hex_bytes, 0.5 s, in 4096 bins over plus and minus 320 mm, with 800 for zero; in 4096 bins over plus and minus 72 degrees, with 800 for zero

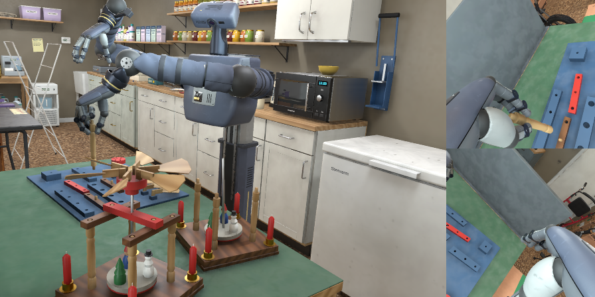R -460 53 1428, 0 100 0, -66 0 -75, 96, tips 15 -12 123, 21 106 124, 4 106 125, -13 107 122, -28 104 102. L -362 237 1088, -1 100 -1, 100 1 4, 7, tips 15 -35 124, 24 -56 126, 6 -58 126, -10 -41 58, -22 -41 53. Base. Camera 466, 1 24 97, 100 -5 0

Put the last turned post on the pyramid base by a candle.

8008008008008008000008008008008008008008008008008008008008008008006C7B377C48078097DDFFF8037FD7FA7FD8067FF8008008007FD7FD7F7800800800800800800
